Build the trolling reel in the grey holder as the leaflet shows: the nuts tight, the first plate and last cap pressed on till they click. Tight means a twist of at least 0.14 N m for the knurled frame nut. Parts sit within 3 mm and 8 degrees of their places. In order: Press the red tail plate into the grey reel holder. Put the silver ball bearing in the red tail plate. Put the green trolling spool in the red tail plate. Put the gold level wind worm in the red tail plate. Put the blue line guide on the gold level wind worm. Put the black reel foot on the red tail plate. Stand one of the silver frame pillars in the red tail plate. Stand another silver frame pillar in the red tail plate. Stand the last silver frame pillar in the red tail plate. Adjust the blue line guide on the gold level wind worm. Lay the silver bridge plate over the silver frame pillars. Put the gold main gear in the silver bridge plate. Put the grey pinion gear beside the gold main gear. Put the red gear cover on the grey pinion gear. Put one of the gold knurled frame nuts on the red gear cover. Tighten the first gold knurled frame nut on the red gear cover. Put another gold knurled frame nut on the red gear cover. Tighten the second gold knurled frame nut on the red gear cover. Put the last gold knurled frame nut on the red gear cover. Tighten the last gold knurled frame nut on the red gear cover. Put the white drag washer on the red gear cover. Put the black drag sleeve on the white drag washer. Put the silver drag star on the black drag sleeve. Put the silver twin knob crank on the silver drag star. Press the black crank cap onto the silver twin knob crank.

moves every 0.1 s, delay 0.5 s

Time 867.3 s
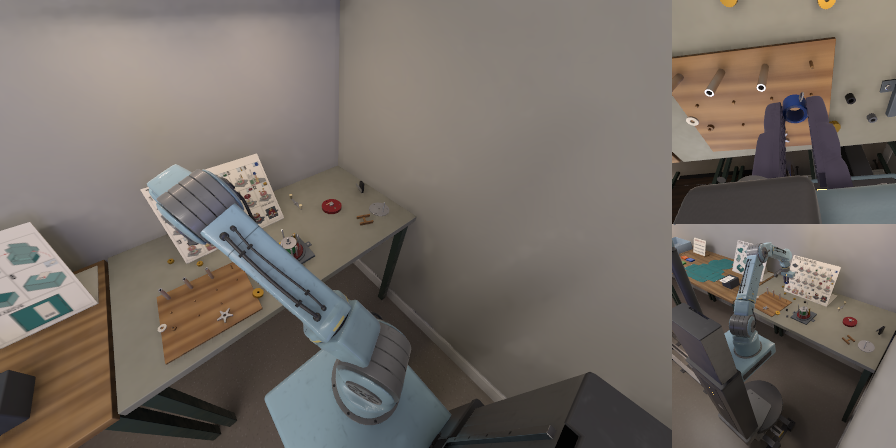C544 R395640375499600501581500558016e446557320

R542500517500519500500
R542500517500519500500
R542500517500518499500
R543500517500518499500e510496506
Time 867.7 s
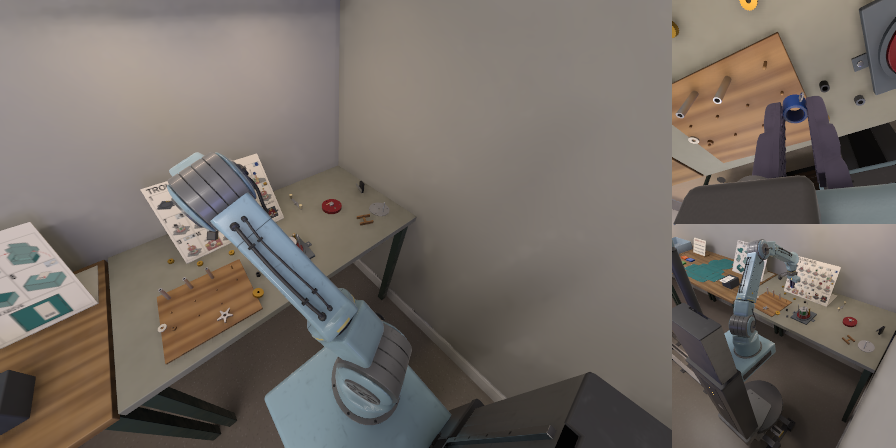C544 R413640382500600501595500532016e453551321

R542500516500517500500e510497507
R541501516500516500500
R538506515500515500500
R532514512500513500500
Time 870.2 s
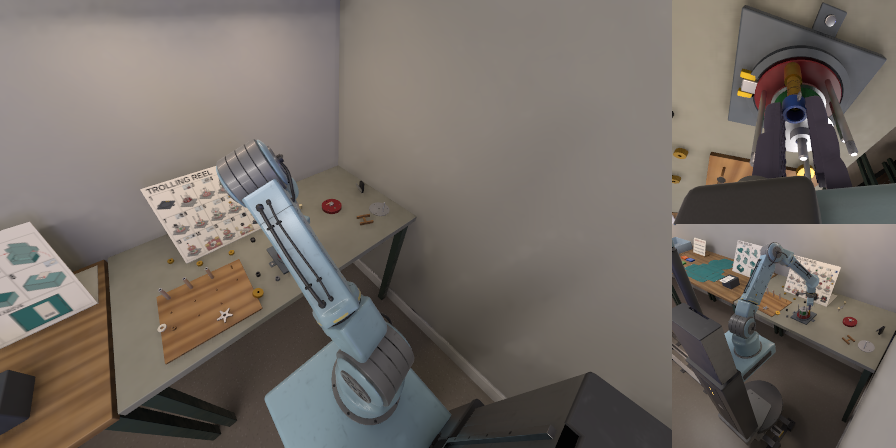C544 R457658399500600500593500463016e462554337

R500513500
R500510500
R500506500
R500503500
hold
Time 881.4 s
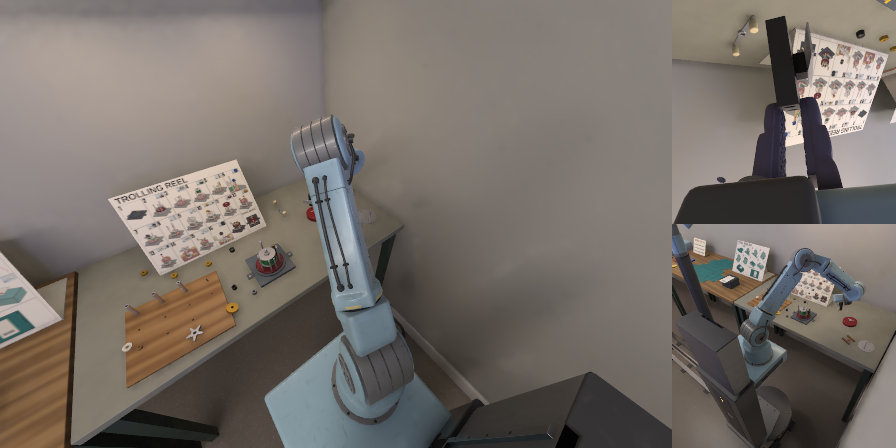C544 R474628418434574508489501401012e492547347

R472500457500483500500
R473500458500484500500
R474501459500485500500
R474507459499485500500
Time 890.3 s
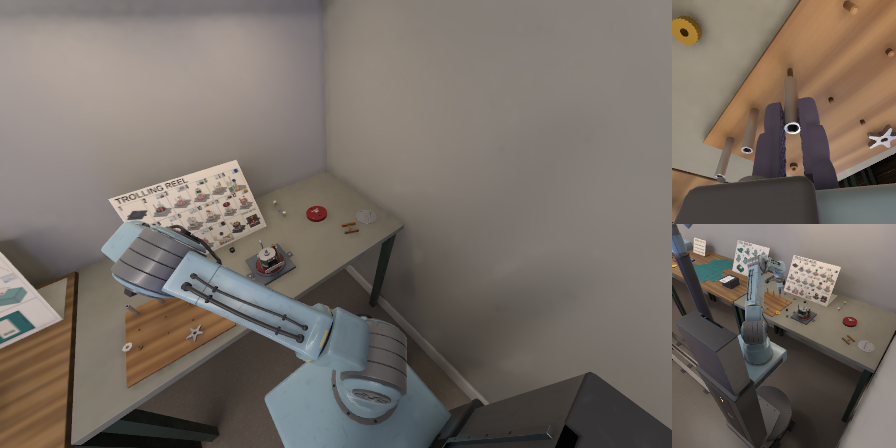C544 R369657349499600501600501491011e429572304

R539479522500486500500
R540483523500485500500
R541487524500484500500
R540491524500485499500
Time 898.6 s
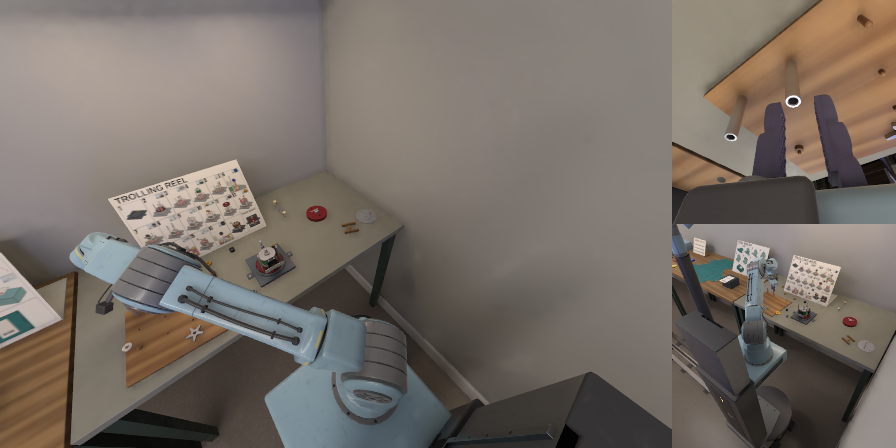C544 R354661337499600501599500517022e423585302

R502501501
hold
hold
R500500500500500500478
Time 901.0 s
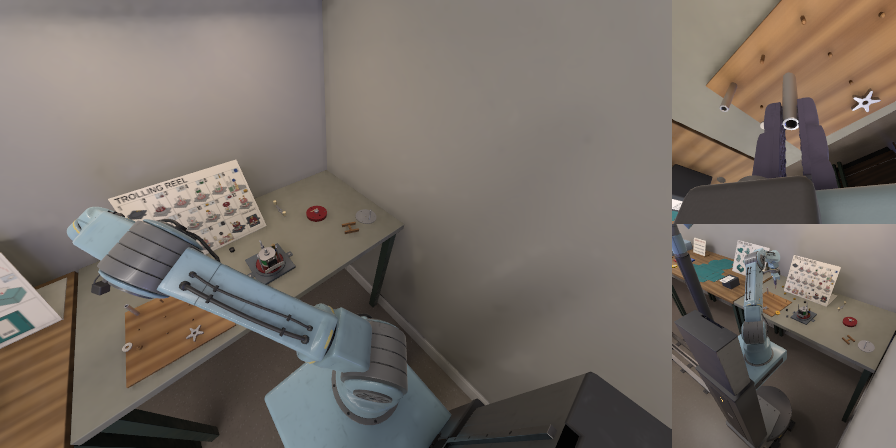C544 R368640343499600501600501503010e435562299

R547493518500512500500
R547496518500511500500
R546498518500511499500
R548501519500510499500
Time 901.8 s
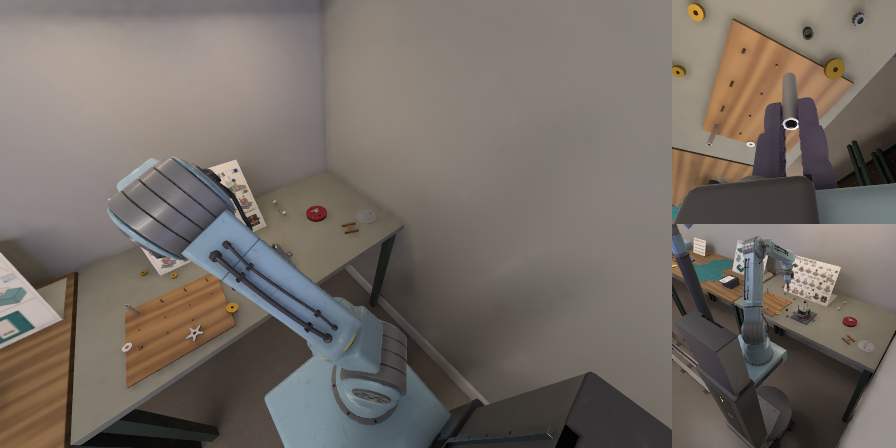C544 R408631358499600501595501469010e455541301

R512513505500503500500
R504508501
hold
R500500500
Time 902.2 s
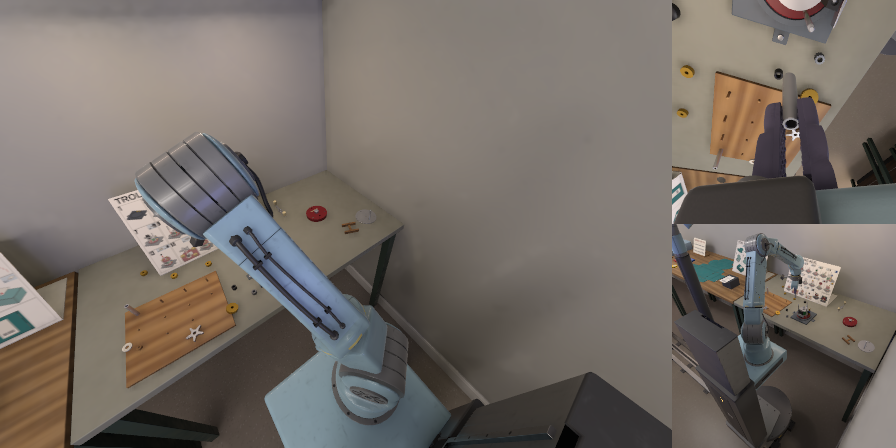C544 R427633365500600501590501457010e461538305

hold
hold
hold
R500503500
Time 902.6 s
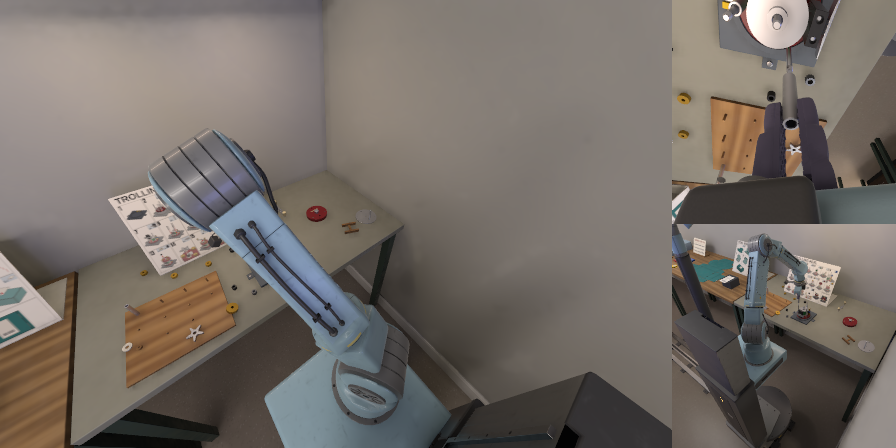C544 R432638367499600501589501454010e461539307

R500506500
R500507500
R500505500
R500504500
R500505500
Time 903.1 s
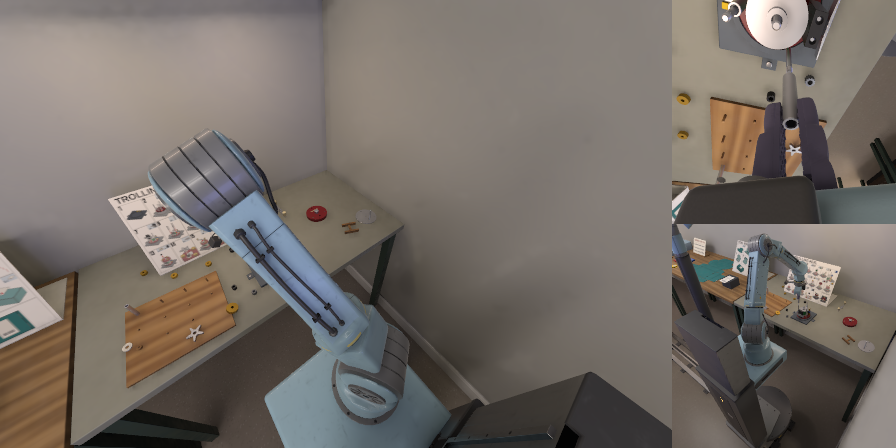C544 R432638367499600501589501454010e460539307

R500508500
R500513500
R500520500
R500526500
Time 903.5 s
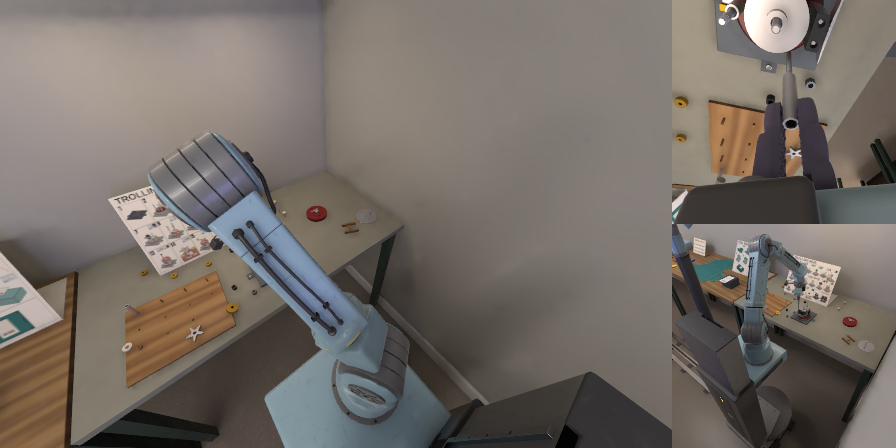C544 R432641367500600501589501454010e459540308

R500529500
R500529500e486516508
R500523500e488513506
R500516499e493509506
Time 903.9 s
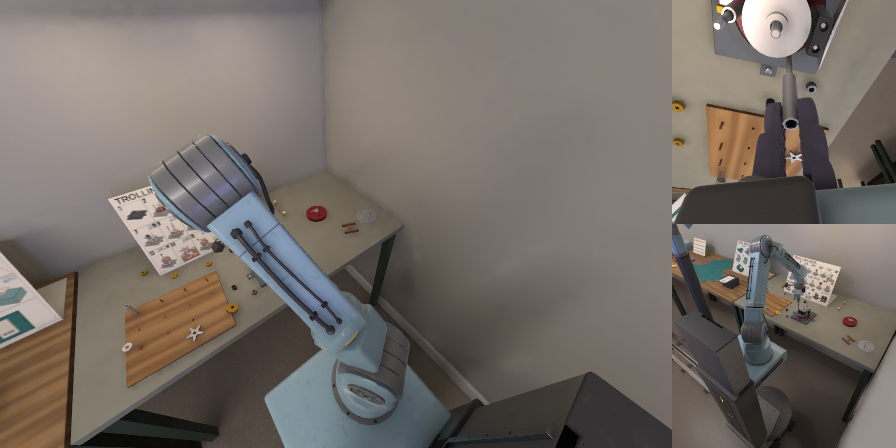C544 R432645367499600501589501454010e457542310

R501510500
R500506500
R500503500
hold
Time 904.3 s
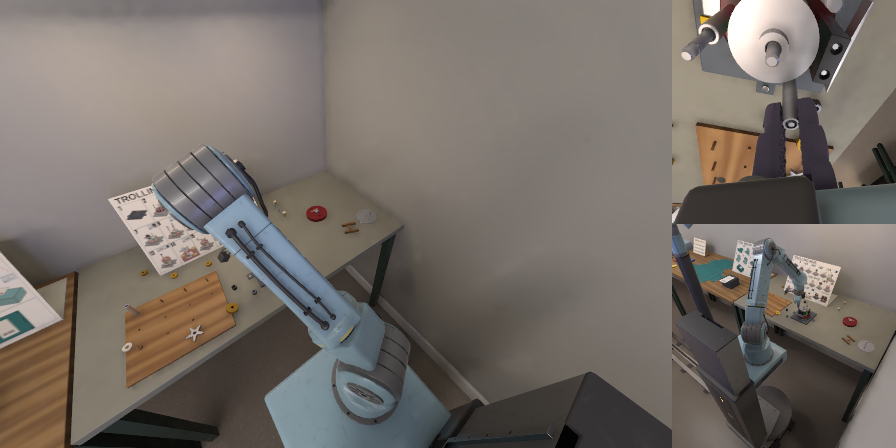C544 R432657367500600501589501454010e452548314

hold
hold
R500500500500500499510
R500500500500500500507
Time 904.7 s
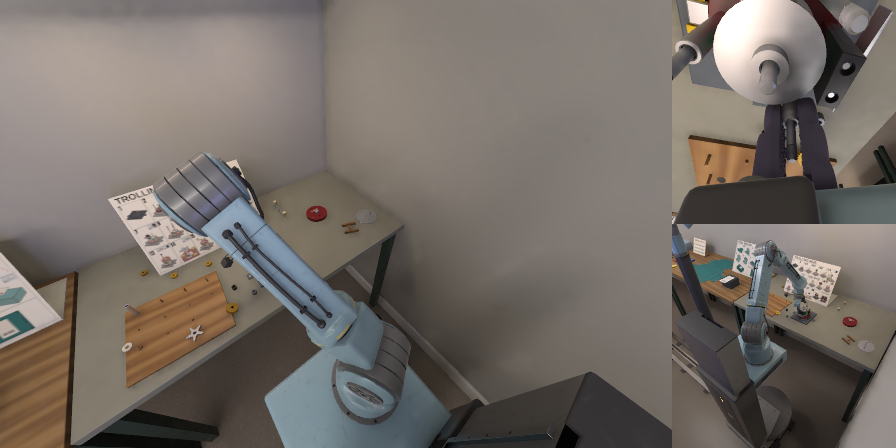C544 R432661367500600501589501454010e451550315

R500500500500500500500
hold
hold
hold
R499499500
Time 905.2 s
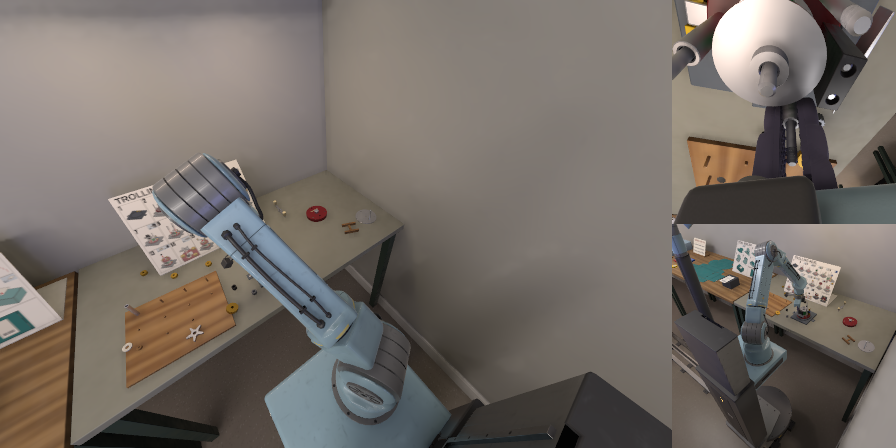C544 R432662367500600501589500454010e451550315

hold
R499493501
R499483501
R499473500
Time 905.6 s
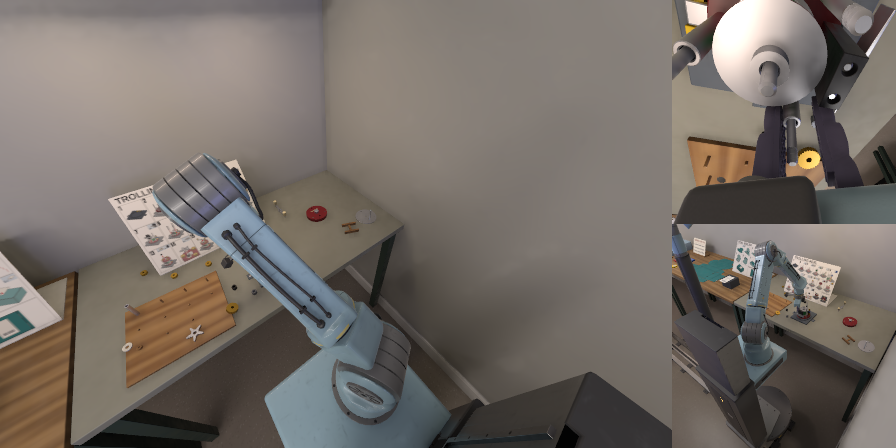C544 R432662367500600501589500454018e451550315

R499467500
R497468499500498500500
R492474496500495500500
R482480492500491500500
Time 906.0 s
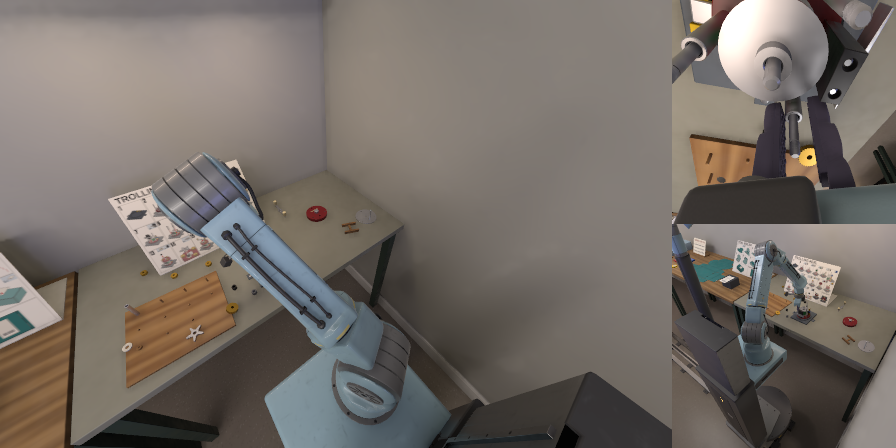C544 R432658367500600501589500454017e452548314

R469485487500486500500
R461489482500482500500
R460493481500480500500
R460495481500479500504
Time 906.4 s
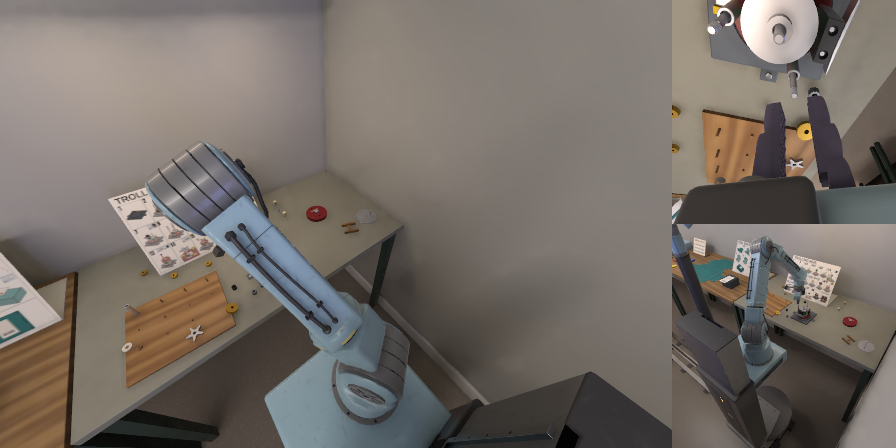C544 R430645366500600501590501457017e456542309

R461497482500478500500
R461499481500476500500
R462501482500476500500
R463501482500476500500
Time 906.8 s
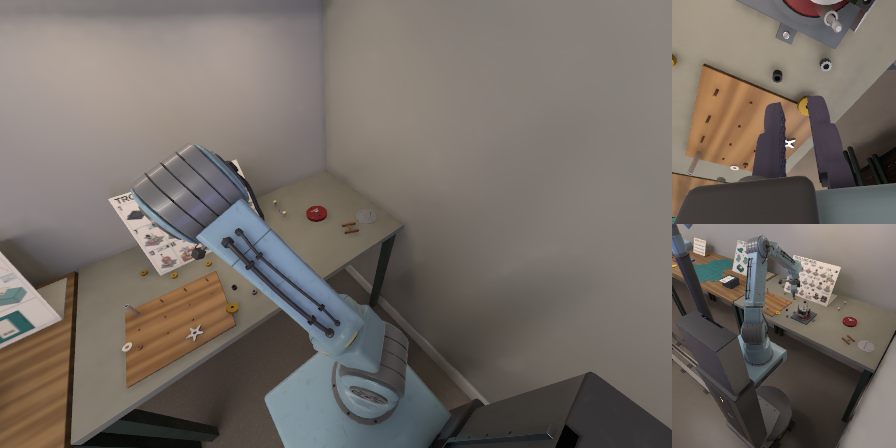C544 R415640360500600501598500480017e454543305

R463502483500476500500
R464503483499476500500
R464503483499476501500
R465504483500476501500
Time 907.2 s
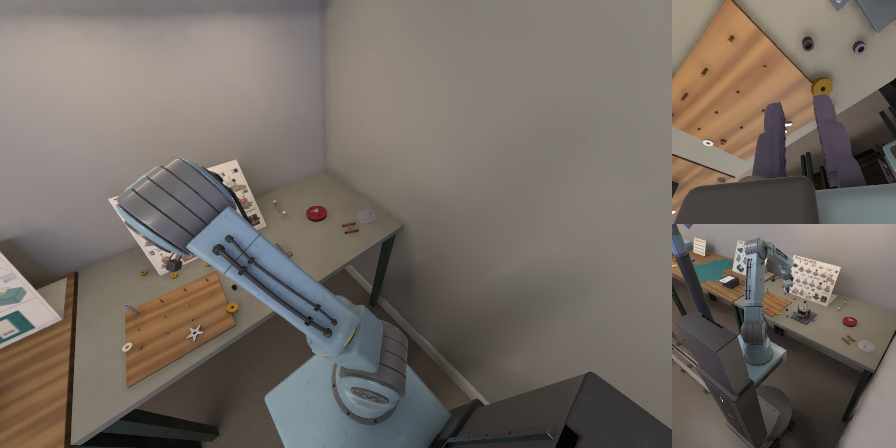C544 R398639352500600501599500515021e449547303

R464505483500476500500
R464506483500476500500
R465507483500476501500
R464509482500476501500
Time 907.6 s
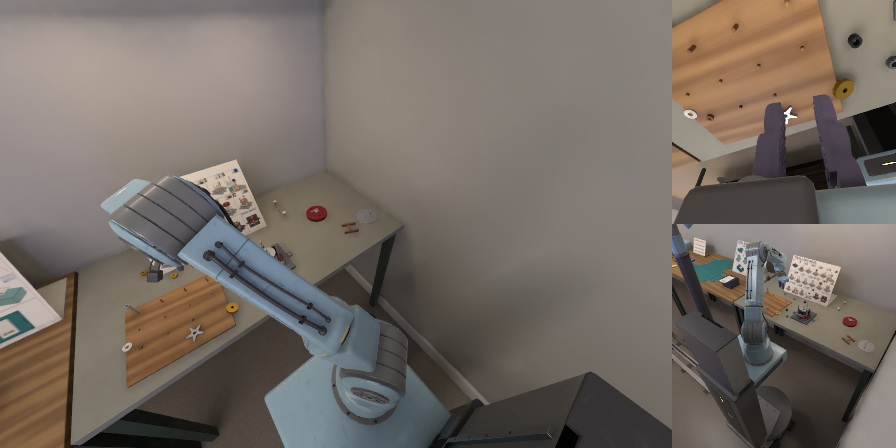C544 R382640345500600500587500549021e443553304

R463511483500477500500
R463513483500478500500
R464515483500479501500
R468519485500482501500
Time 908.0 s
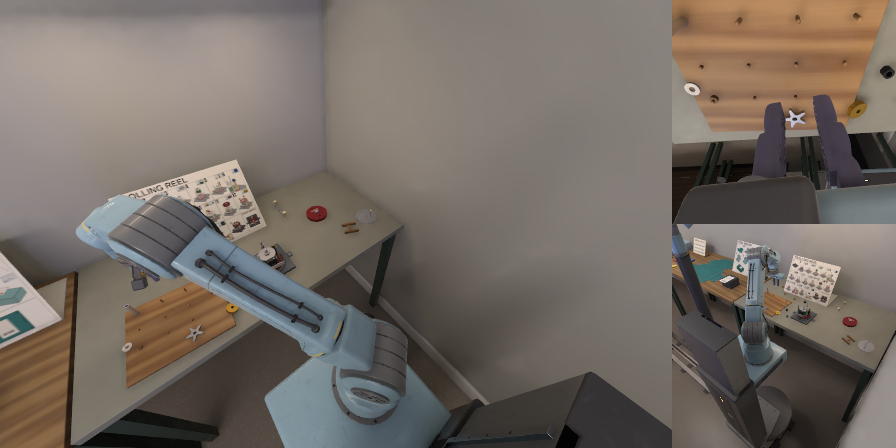C544 R367642338500600501564500577021e435563304

R471523487500484500500
R479521491500488500500
R488518495500492501500
R495511498500495501500
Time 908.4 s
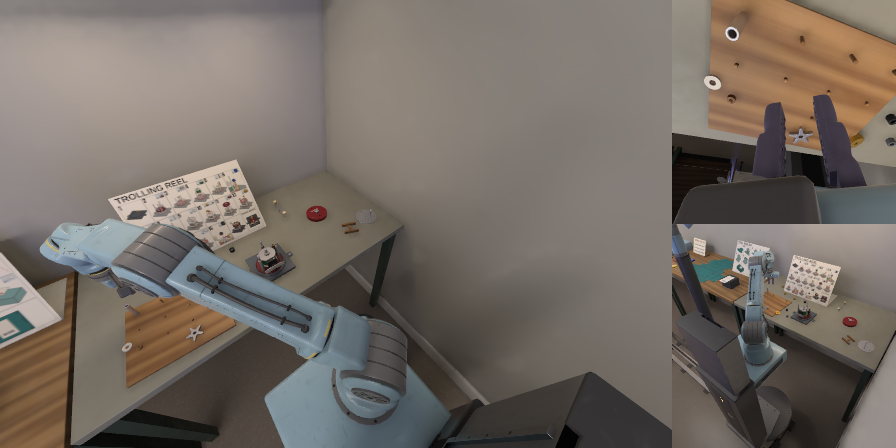C544 R351648330500600501534499594021e426579304

hold
R500501500
hold
hold
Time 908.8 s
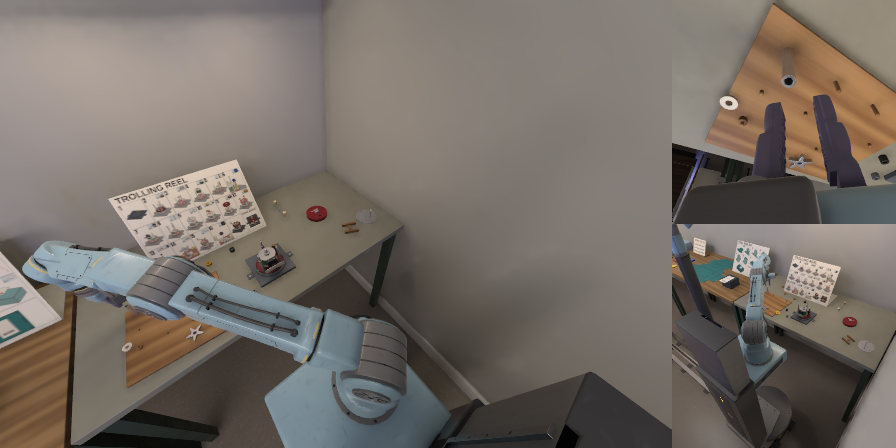C544 R342657326500600501516499599021e420597304

R500503501
R500506501
R500510500
R500512500
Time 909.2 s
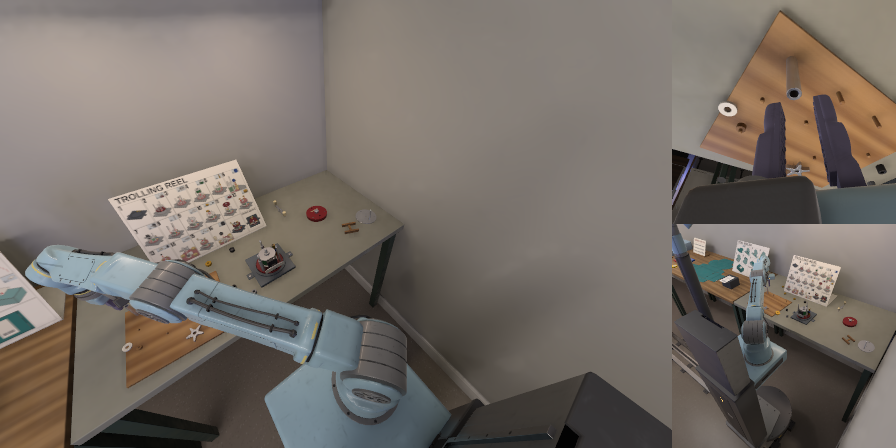C544 R341658326500600501514499599021e420598304

R500513500
R500511500
R500507500
R500504500
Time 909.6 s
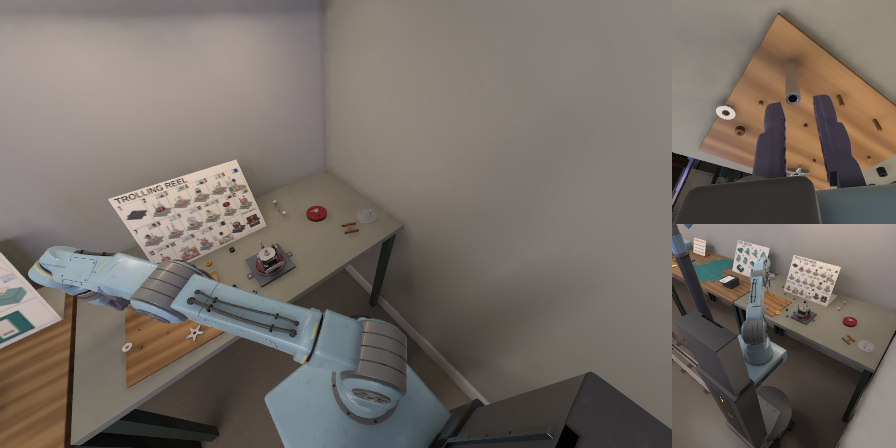C544 R341660326500600501514499599021e419599304

R500502501
hold
R500500502
R500500501500500500479
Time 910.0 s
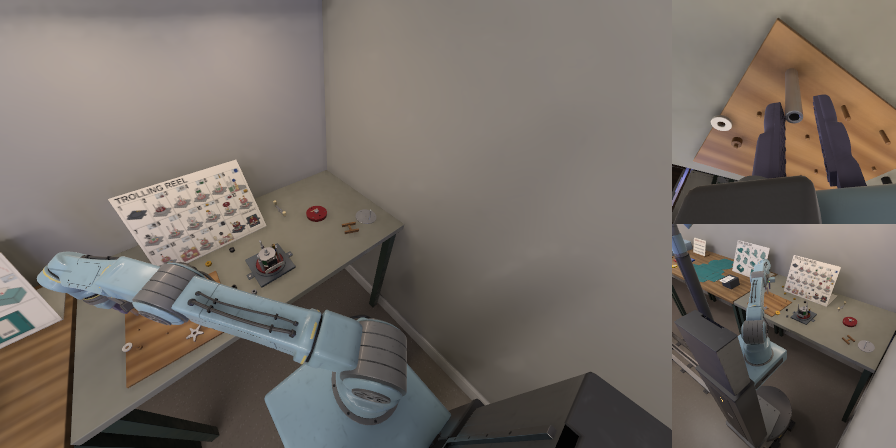C544 R341665326500600501514499599021e419601304

hold
hold
hold
hold
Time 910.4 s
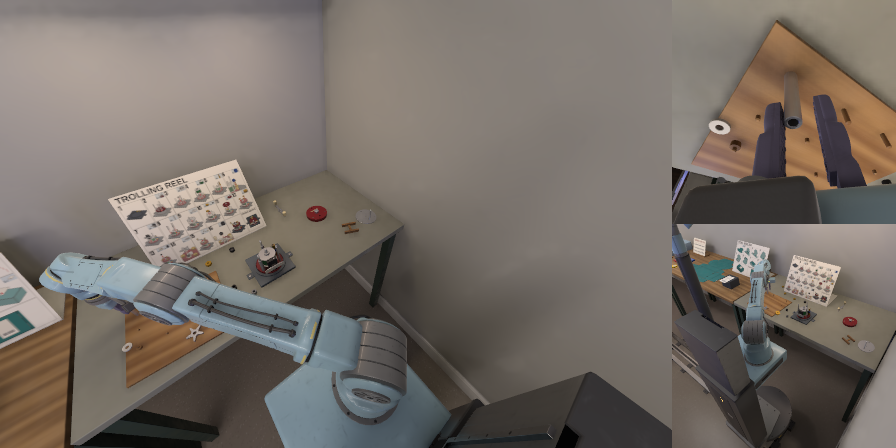C544 R341665327500600501514499599021e419602304

hold
hold
hold
R500489500
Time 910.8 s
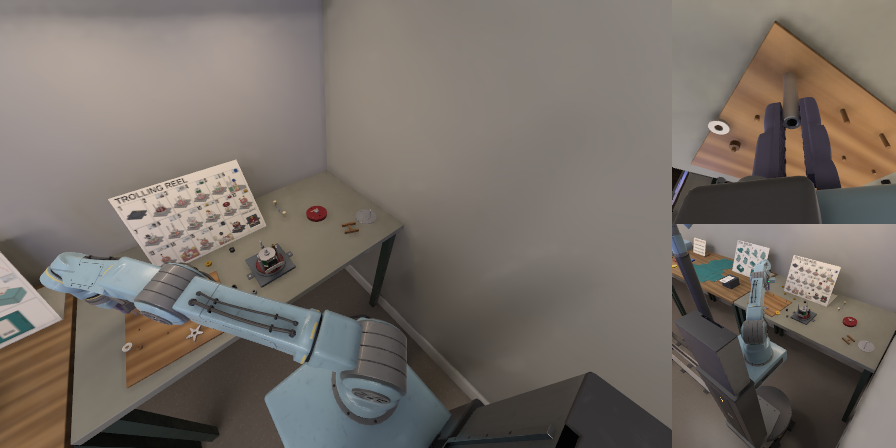C544 R341665327500600501514499599011e419602304

R501476500
R504465502
R508463504500499500500
R517467509500498500500
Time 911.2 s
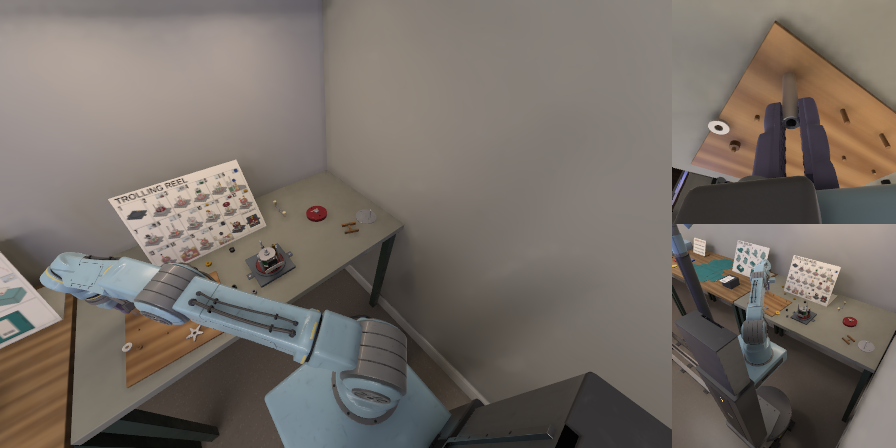C544 R341665327500600501514499599011e419602304

R526471512500498500500
R533474515500498500500
R540476519500497499500
R545479522500496499500
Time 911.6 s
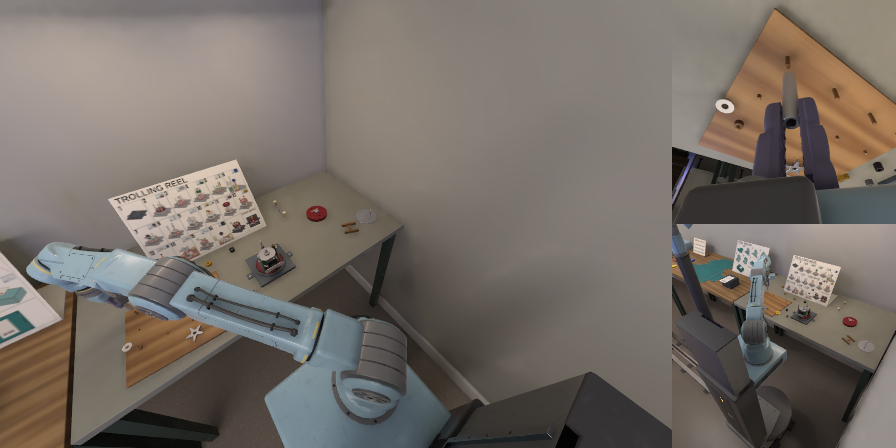C544 R343653328499600501514499599011e421593304

R547482522500496500500e531456505
R548485522500497500500
R549487523500497500500
R549490524500496500500
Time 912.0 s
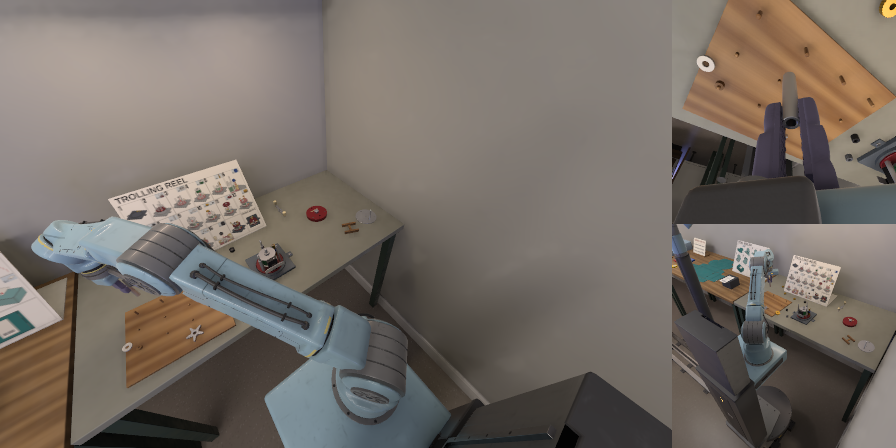C544 R357641334500600501510499600011e431570307

R550491523500496499500
R550492523500496499500
R549494524500496500500
R548496523500496500500
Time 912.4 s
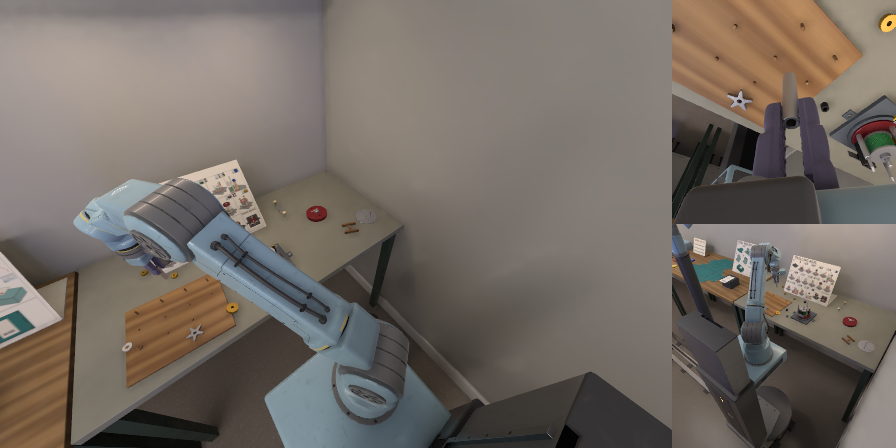C544 R378635344499600501505499600011e445553310

R550497523500496500500
R549498523500496500500
R550499524500496500500
R550501524500496500500
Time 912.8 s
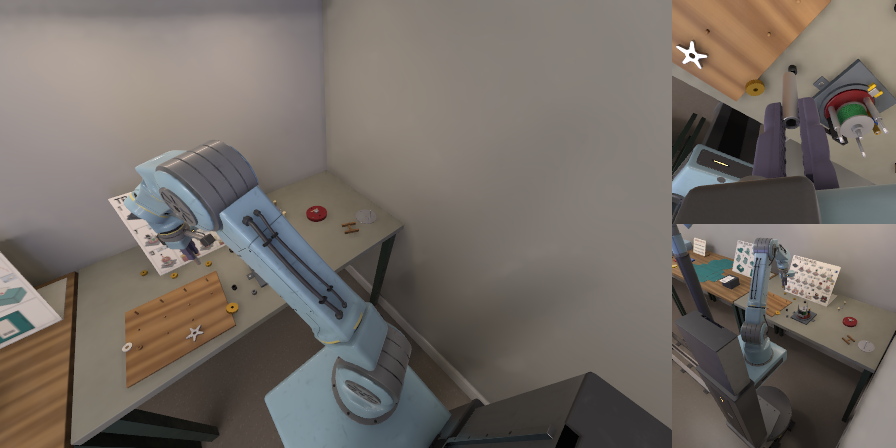C544 R400631353499600500499500600011e459542313

R550504524500497499500
R548507523500497499500
R543511521
R533513516500498500500
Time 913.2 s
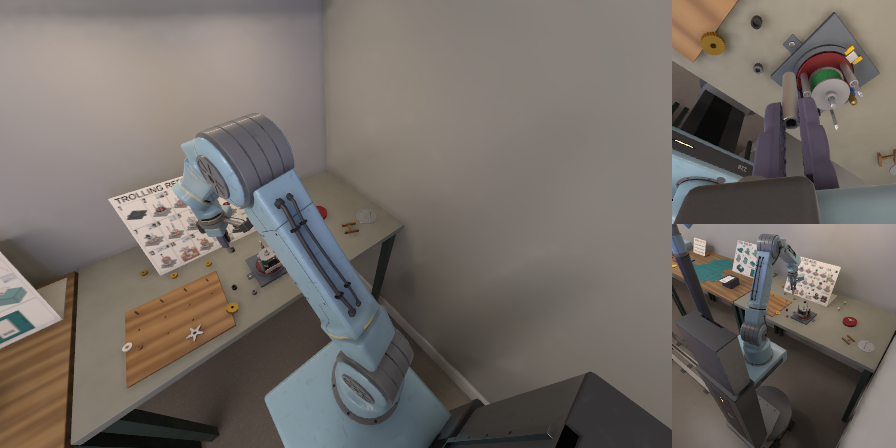C544 R421631363499600500492500600011e472535317

R520513510
R510510504
R503505502
hold
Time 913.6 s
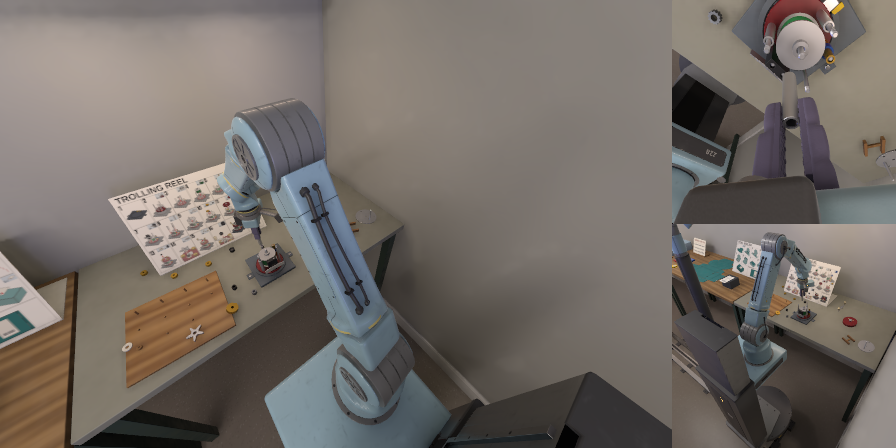C544 R442634373500600500488500599011e481533322

hold
R500500499
R500502499
R500505500
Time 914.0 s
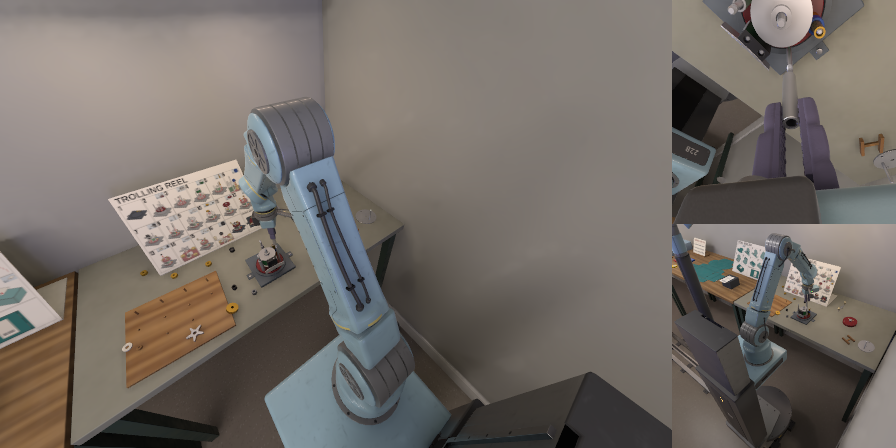C544 R448638375500600500487500599011e483534325

R500507500
R500508500500500501500
R500510500
R500512500
